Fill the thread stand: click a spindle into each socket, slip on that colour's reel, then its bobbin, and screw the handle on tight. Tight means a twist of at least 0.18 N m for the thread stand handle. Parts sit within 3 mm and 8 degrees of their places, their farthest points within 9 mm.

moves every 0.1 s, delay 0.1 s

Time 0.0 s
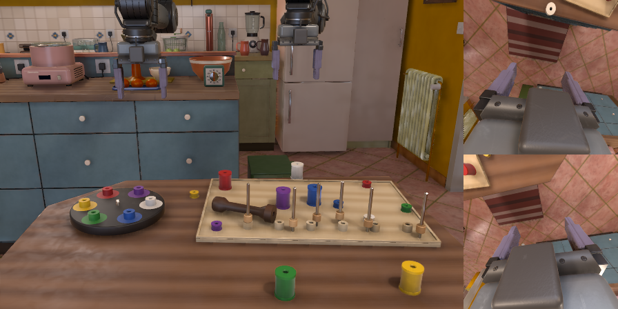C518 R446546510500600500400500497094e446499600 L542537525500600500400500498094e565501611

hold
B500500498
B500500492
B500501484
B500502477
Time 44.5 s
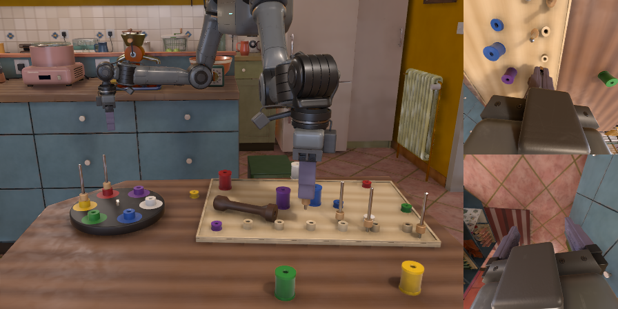C518 R381603660500600500472500596094e468556682 L529575430500600499476499403005e528542518

L449499501
L449501501
L448501501
L448501501
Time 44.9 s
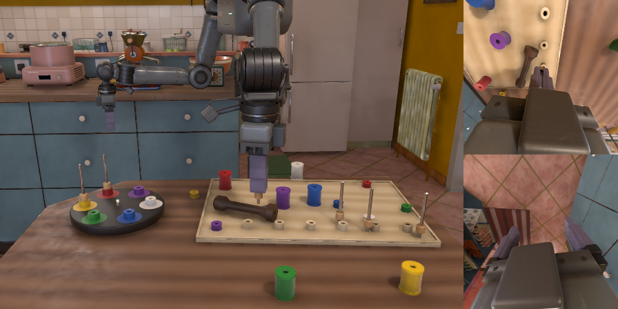C518 R381603660500600500472500596094e468556682 L506575431500600500476500403005e520541517

L449501501
L449501501
L449500500
L449500500
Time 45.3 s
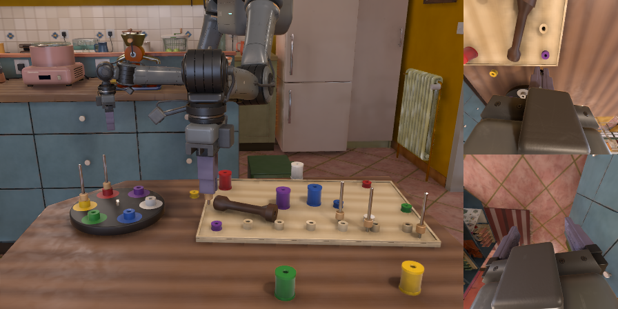C518 R381603660500600500472500596094e468556682 L483575431500600500476500403005e509538514

L449501501500500500500
L449501501
L449500501
L449500500
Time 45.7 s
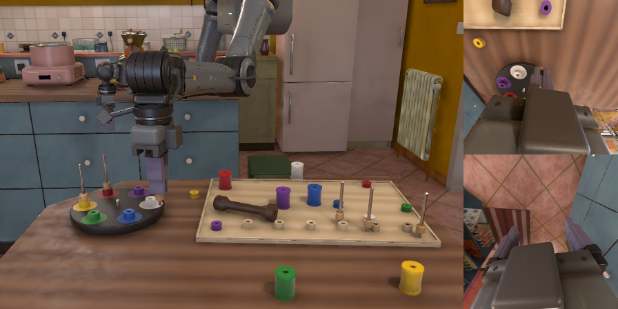C518 R381603660500600500472500596094e468556682 L461575432501600500476500403005e497531512

L450501500
L453502501
L463503501e479478495
L475503501
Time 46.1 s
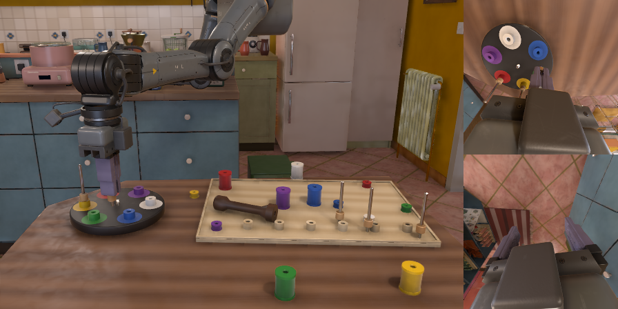C518 R381603660500600500472500596094e468556682 L441576432501600500477500403005e486522510

L488502500
hold
hold
hold
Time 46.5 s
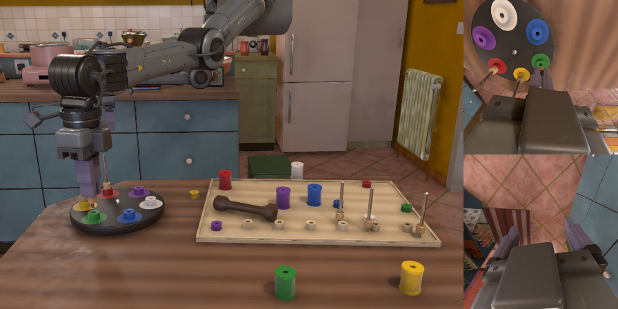C518 R381603660500600500472500596094e468556682 L435577432500600500477500403005e483517509

L501505501
L500510501
L500512500
L500511500
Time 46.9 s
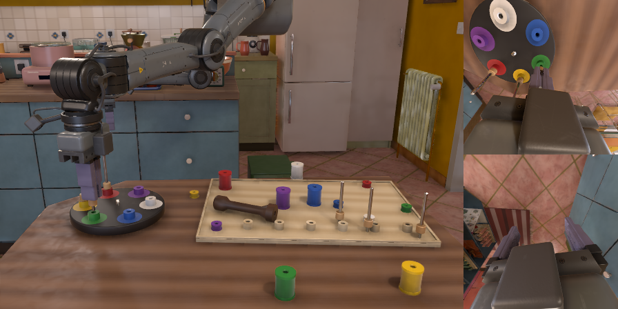C518 R381603660500600500472500596094e468556682 L435579433500600500477500403005e483517509

L501510501
L501508502501500500500
L502508503
hold
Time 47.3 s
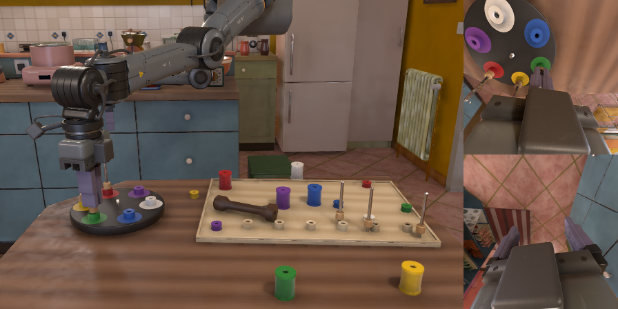C518 R381603659500600500472500596094e468556682 L435582432500600501477501403005e482516508

hold
L503513505501500499500
L504518507
L505522509501500498500
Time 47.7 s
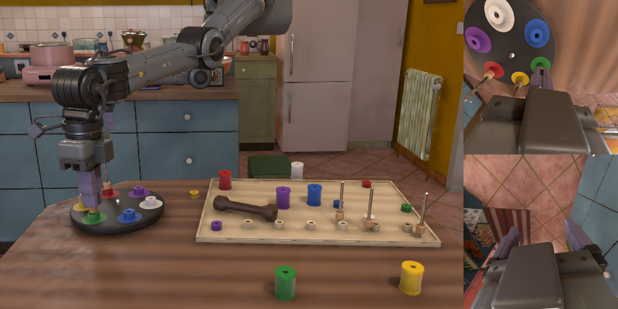C518 R380603659500600500472500596094e468556682 L435582432500600501477501403005e482517509

L506525511
L507525511
L506525511502501498500
L505518507
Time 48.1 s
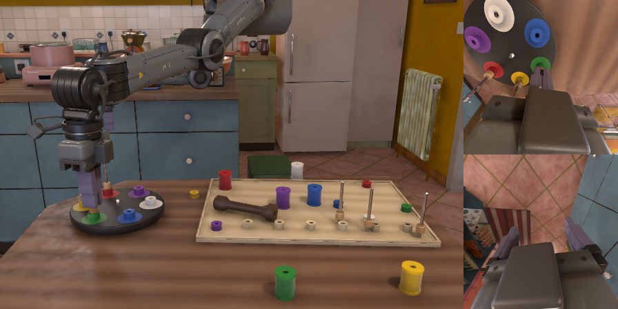C518 R380603659500600500472500596094e468556682 L435582433500600500477500403005e483518509

L503509503500500499500
L501502500499500500500
L499496498
L499495497
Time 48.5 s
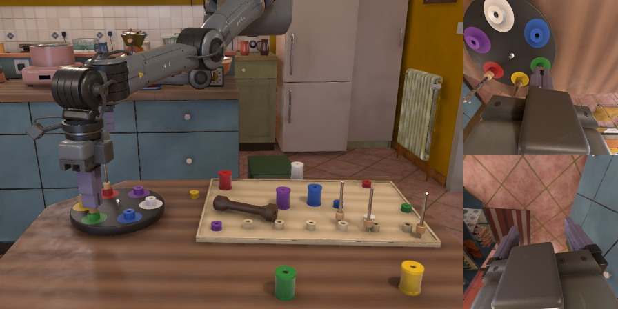C518 R381603660500600500472500596094e468556682 L435582433500600500476500403005e482516508

hold
hold
hold
L500497498500500500515
L500499499
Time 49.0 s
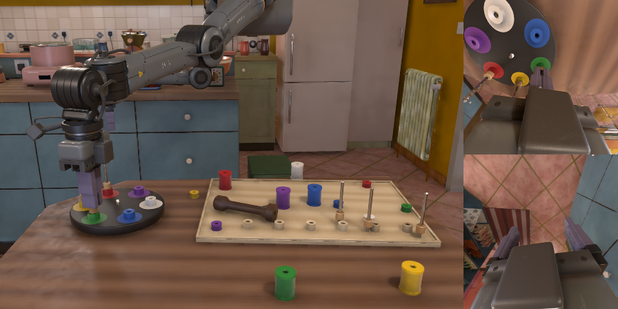C518 R381603660500600500472500596094e468556682 L435582433500600500476500403005e482515508

L500500500
hold
hold
hold
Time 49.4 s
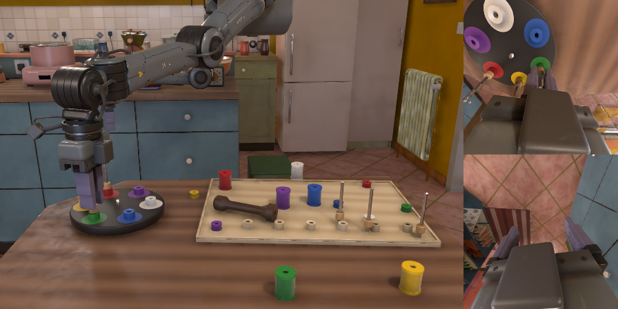C518 R381603660500600500472500596094e468556682 L434582432500600500476500403020e482516508

hold
hold
L500489500
L500476500
L500463500
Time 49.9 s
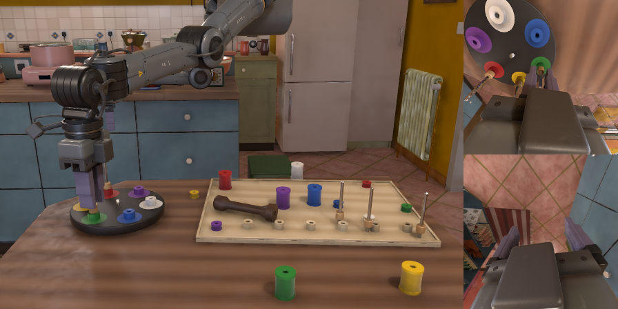C518 R381603660500600500472500596094e468556682 L435580433500600500476500403020e482516508

L503454500
L514455499
L528463500
L542478501500499500500
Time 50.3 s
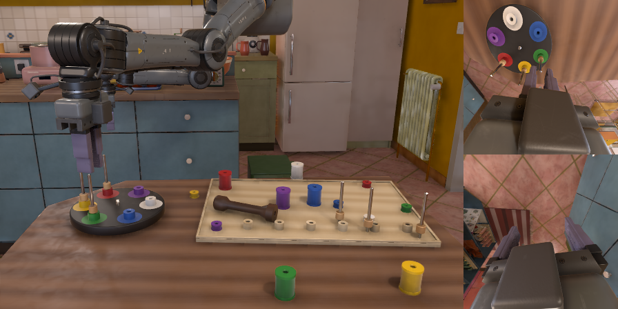C518 R380603660500600500472500596094e468556682 L439560432500600500476500403020e487520508

L550493500500498500500
L553501499498498501500
L553504499496498501500
L553506499495498501500e531525514
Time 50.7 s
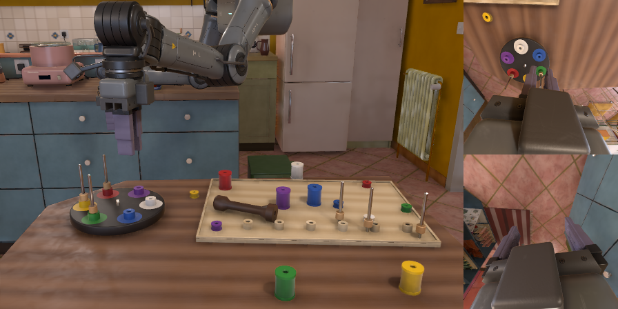C518 R381603660500600500472500596094e468556682 L457556432499600498479498402020e498528509

L553506499495498501500e529523515
L553505499496498501500
L552505499496498500500
L553504499497498499500
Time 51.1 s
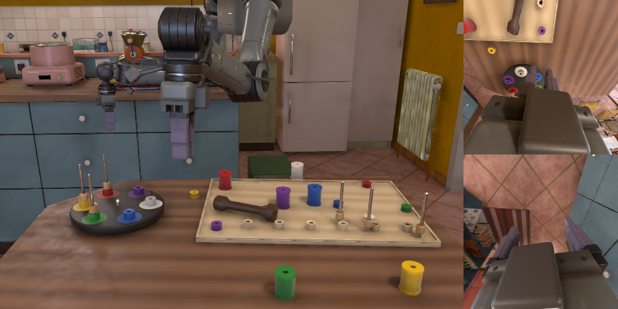C518 R381603660500600500472500596094e468556682 L484558431496599490482489402020e515540516

L553505499498498499500
L552505499499498499500
L553505500500497498500
L553505500
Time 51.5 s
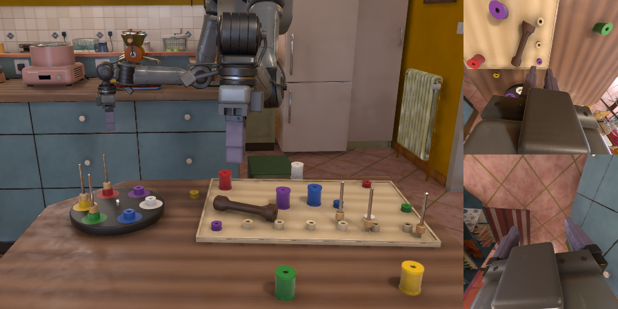C518 R381603660500600500472500596094e468556682 L507561431498599487485486402020e524543519

L553505500501498498500
L553505501502498498500
L552505501503498499500
L551507501504498499500
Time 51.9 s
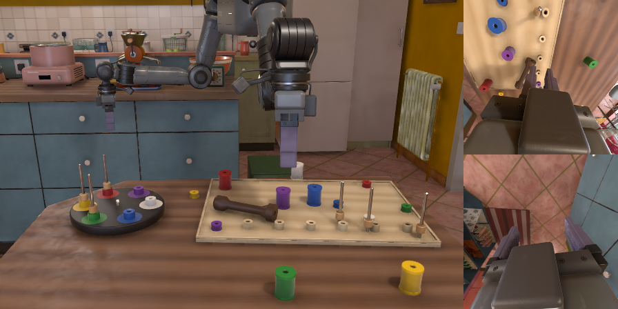C518 R381603660500600500472500596094e468556682 L531563431500599489488489401020e532543520

L547509501506499500500
L535511502507499500500
L522511502506499500500
L510508501504500500500
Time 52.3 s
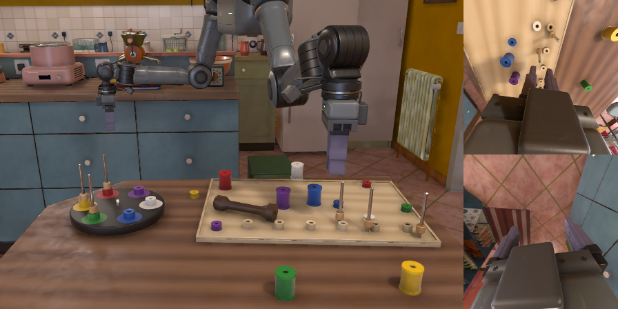C518 R381603660500600500472500596094e468556682 L548566431500600497489497401020e537541517

hold
hold
hold
L500509501
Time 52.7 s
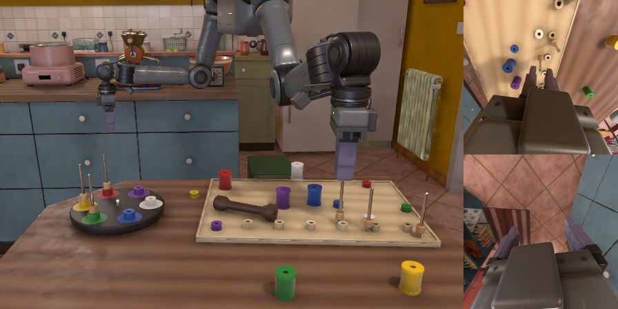C518 R381603660500600500472500596094e468556682 L551568431500600500489500401020e538540516

L500519501
L500526501
L500529500
L500528500
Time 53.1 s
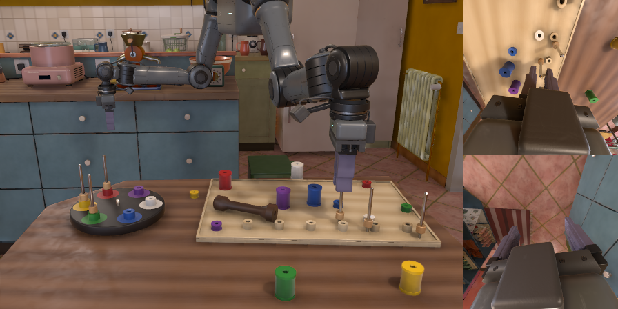C518 R381603660500600500472500596094e468556682 L551576432500600500489500401020e537541518

L499524500500500500480
L500515500
L500506499
hold
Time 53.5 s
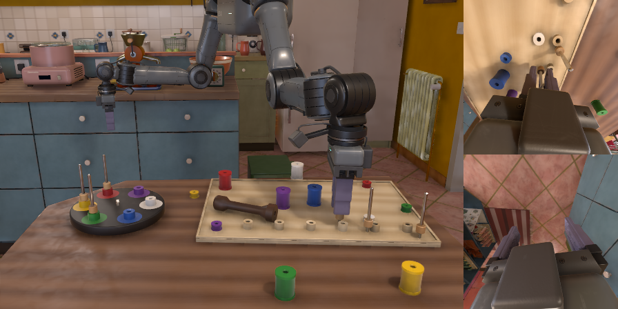C518 R381603660500600500472500596094e468556682 L551586432500600500489500401020e535543519

hold
hold
hold
hold
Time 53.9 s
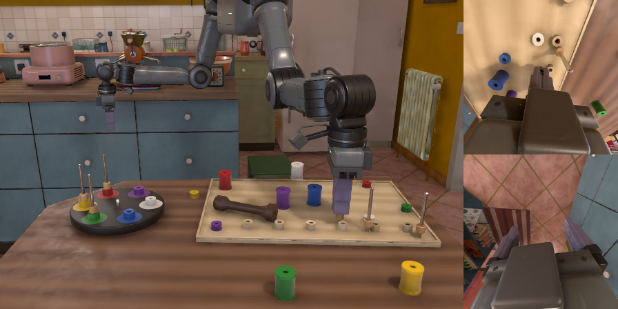C518 R381603660500600500472500596094e468556682 L551586431500600500489500401005e535543519

L500489501
L496478502
L482474505
L467476509
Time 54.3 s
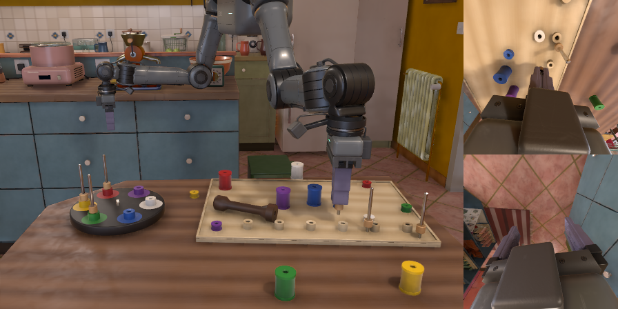C518 R381603660500600500472500596094e468556682 L549580432501600500489500401005e536543519

L456484512498500501500
L451493513496500501500
L450498514496500500500e484512518
L450499514496500500500
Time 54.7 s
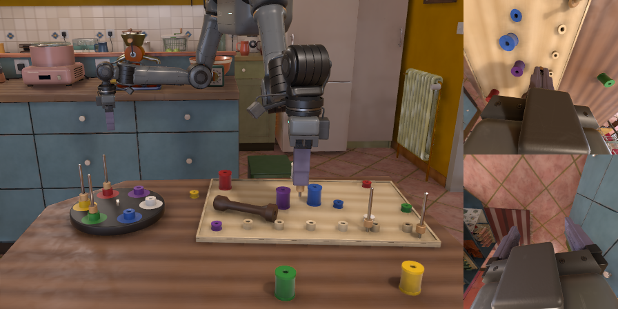C518 R381603660500600500472500596094e468556682 L530574438500600496489496401005e532546524

L450500513497500501500
L450500513497500502500
L450499513498500502500
L449499514499500502500
